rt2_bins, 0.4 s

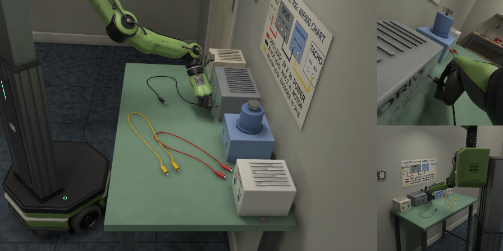R 325 -658 34, 13 -19 -97, -57 -82 9, 2, tips 18 34 106, 18 57 108, 6 45 63, -10 43 56. Base. Camera -661 -1379 857, 62 51 -60, 68 -73 9

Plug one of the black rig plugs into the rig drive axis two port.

0 136 122 128 131 125 127 255 128 131 126 129 125 126 128 128 128 128 128 128 128 128 128
